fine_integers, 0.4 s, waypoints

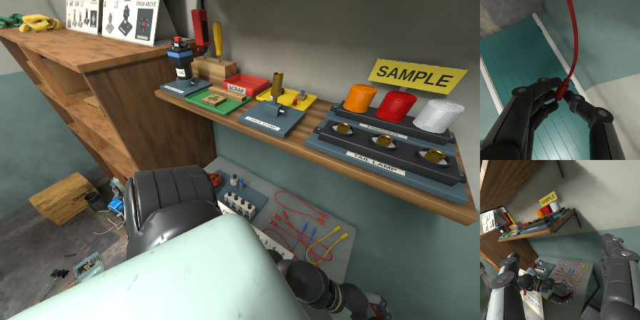R 408 -223 555, 51 86 -7, 80 -50 -34, 126, tips 0 -75 145, 23 74 147, 0 74 147, -23 74 147. L 398 -63 235, 60 -65 -47, 77 31 55, 11, tips 0 14 145, 23 -7 146, 0 -15 146, -23 -8 146. Base. Head 61 43. Camera 92 71 792, 35 64 -68, 88 -48 0
40758,-22309,55483,-17132,-6150,-13050,12610,0,-7531,14509,2303,7364,14674,0,7364,14674,-2303,7364,14674,39781,-6340,23504,14058,15107,-925,1113,0,1417,14468,2303,-678,14569,0,-1466,14631,-2303,-802,14642,0,0,0,10672,7516

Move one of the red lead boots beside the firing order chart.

40729,-22247,55493,-17130,-6163,-13057,12610,0,-7529,14510,2303,7360,14675,0,7360,14675,-2303,7360,14675,37011,-6771,17416,16726,16388,43,0,0,506,14074,2303,-162,14420,0,-469,14232,-2303,-921,14693,-10,-17,-3,10649,7514
